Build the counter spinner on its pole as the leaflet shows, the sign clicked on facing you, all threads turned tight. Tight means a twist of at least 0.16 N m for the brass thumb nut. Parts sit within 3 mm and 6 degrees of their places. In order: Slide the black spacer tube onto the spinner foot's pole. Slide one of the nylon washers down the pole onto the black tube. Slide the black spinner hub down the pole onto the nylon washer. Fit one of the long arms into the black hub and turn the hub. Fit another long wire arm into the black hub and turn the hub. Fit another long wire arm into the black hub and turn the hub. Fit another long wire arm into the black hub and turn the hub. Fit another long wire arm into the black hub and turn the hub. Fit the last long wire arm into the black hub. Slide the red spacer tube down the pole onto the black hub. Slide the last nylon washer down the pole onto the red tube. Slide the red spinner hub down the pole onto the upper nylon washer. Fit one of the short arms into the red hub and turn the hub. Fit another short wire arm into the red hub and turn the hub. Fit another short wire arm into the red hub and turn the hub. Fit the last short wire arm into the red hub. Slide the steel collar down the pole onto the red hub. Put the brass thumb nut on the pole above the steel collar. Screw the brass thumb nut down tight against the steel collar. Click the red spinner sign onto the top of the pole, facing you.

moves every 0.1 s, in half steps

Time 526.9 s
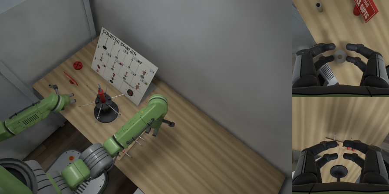C564 R528734321508600496461500408012t518486631i518514631m482514630r482486630e467683272 L399763366484588544594500534023t518520631i518481630m482476633r482523632e346703293

Lm500511495r500490495
Lm500512495
Lr500489495
L503492499m500513494r500489495
L509480499501500498500m500514493r500488494
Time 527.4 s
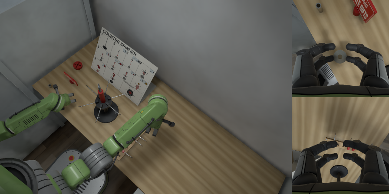C564 R528734321508600496461500408012t518486631i518514631m482514630r482486630e467683272 L399762366484588544594500534023t518520631i518481630m482476633r482523632e346703294

L521460502502500494500
L532438502501502492500m500515492r500487493
L544418503502504490500
L553406502502504490500m500516492
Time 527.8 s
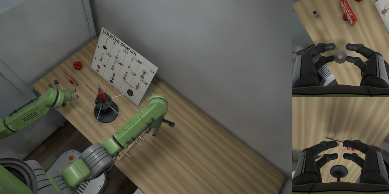C564 R528734321508600496461500408012t518486631i518514631m482514630r482486630e467683272 L407748367491588546595493532023t518520631i518481630m482477632r482523632e348701295

L557398504502506490500m500516492r500485492
L557396504502510490500m500516491
L557396504503512493500m500517491r500484491
L555396503502514494500
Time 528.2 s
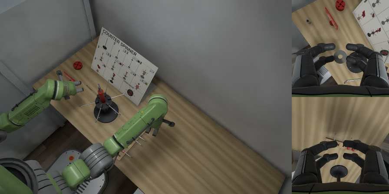C564 R528735321508600496461500408012t518486631i518514631m482514630r482486630e467683272 L420726368500588548596487525023t518520631i518481630m482477632r482523632e356698300

L555396503502518494500m500518490r500483490
L557398504502520496500r500482490
L558398502501522498500m500519490
L559398498501524498500m500519489r500481489
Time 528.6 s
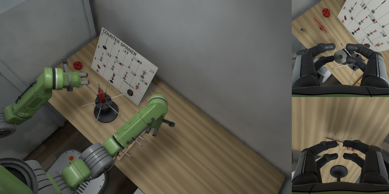C564 R528735321508600496461500408012t518486631i518514631m482514630r482486630e467683272 L433704368509587548598485509023t518520631i518481630m482477632r482523632e367691306

L559398494502526501500m500520489
L561402488503528503500r500480489
L563414478503534508500m500521488r500479488
L562430465502538512500
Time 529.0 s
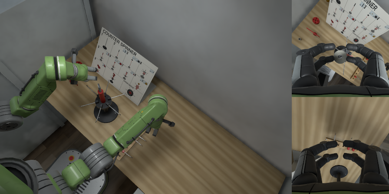C564 R528735321508600496461500408012t518486631i518514631m482514630r482486630e466683272 L447685365516587547599489487023t518520631i518481630m482477632r482523632e379679311

L556454452500536515500r500478487
L547480443500530517500m500522487
L532500448498524514500
L517510464498514510500m500523486r500477486
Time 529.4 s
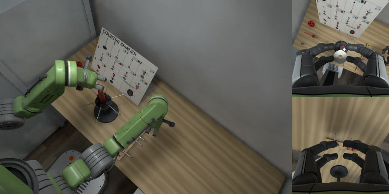C564 R528735321508600496461500408012t518486631i518514631m482514630r482486630e466683272 L456682354514589543594501467023t518520631i518481630m482477632r482523632e386670309

L504508480500506506500r500476486
L499504491m500524486
Lm500524485r500475485
hold
Lm500525484r500474484
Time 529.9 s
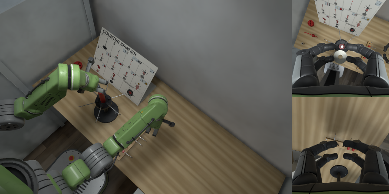C564 R528735321508600496461500408012t518486631i518514631m482514630r482486630e466683272 L457683353513589543594503466023t518520631i518481630m482477632r482523632e387669308

hold
Lm500526484r500474484
L494500500m500526483r500473483
hold
Lm500527483r500472482
Lm500527482
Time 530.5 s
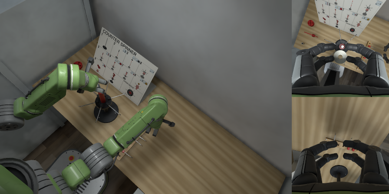C564 R528735321508600496461500408012t518486631i518514631m482514630r482486630e466683272 L457683353513589543594503466023t518520631i518481630m482477632r482523632e386670308

Lm500528482r500471481
L498498499
L500498504m500528481r500471480
L505500513m500529481r500470480
L511502522m500529480
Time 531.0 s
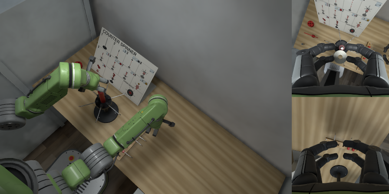C564 R528735321508600496461500408012t518486631i518514631m482514630r482486630e467683272 L458683355513589543594503466023t518520631i518481630m482477631r482523632e387670309

L514504525
L511506522
L505508515
L500512506
